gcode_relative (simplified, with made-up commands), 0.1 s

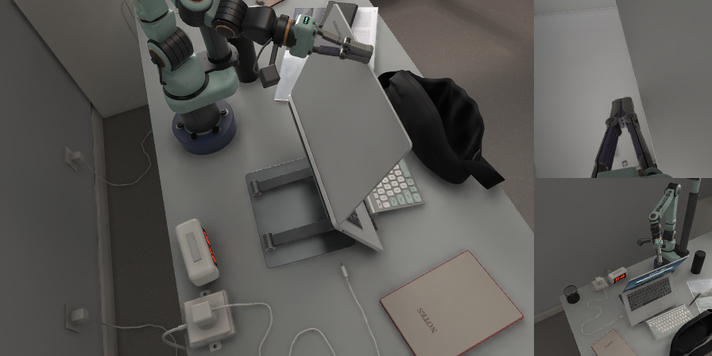R 341 271 426, 56 79 -24, -4 -27 -96, 0. Camera 755 41 855, -53 6 -85, 34 93 -15

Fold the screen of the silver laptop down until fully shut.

G91 G1 X-0.2 Y1.9 Z-2.5
